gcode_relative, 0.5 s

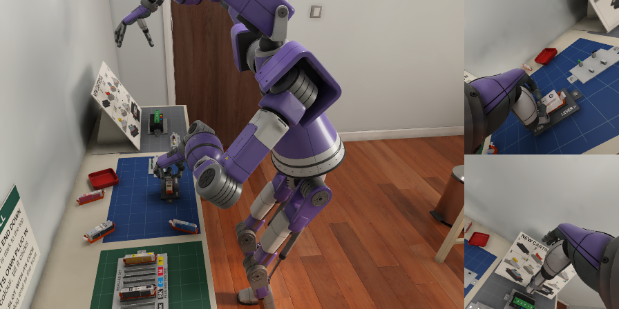R 480 -369 428, 0 0 -100, 100 0 0, 96, tips 15 -12 123, 21 106 124, 4 106 125, -13 107 122. L 385 -14 45, 6 0 -100, -100 3 -6, 6, tips 18 -31 107, 18 -60 109, 7 -44 66, -10 -41 59. Base. Camera 360 1001 773, -16 -84 -52, -98 17 4

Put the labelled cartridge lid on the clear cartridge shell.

T2 G91 G1 X0.0 Y2.0 Z-4.7 A2.1 B-0.4 C-0.6 S0.0
